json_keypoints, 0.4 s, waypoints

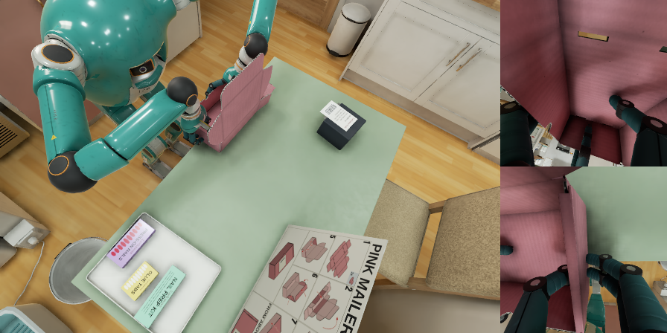R 452 -105 31, 1 15 -99, -4 -99 -15, 4, tips 0 -11 144, 12 10 144, -12 10 144. L 434 39 30, -21 -48 -85, 97 -1 -24, 79, tips 0 47 145, 12 -48 146, -12 -50 146. Base. Camera 764 -423 717, -15 41 -90, 84 53 10
{"right": {"points": [450.3, -123.2, 150.0, 452.1, -92.6, 33.3, 451.1, -116.7, 29.5], "thumb": [0.0, -11.3, 143.6], "index": [11.5, 10.2, 144.0], "middle": [-11.5, 10.2, 144.3]}, "left": {"points": [459.4, 97.3, 132.3, 481.8, 38.7, 18.7, 386.1, 39.6, 42.1], "thumb": [0.0, 46.7, 144.8], "index": [11.5, -47.9, 146.4], "middle": [-11.5, -49.9, 146.5]}, "base": [0.0, 0.0, 0.000]}

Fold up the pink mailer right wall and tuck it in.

{"right": {"points": [451.3, -119.7, 149.6, 453.0, -94.2, 31.9, 452.2, -114.0, 29.3], "thumb": [0.0, 6.8, 134.5], "index": [11.5, -3.9, 138.3], "middle": [-11.5, -2.7, 138.2]}, "left": {"points": [457.6, 97.8, 153.3, 480.0, 40.4, 37.4, 377.3, 40.9, 66.4], "thumb": [0.0, 53.5, 145.0], "index": [11.5, -51.9, 146.4], "middle": [-11.5, -52.5, 146.5]}, "base": [0.1, 0.1, 0.000]}
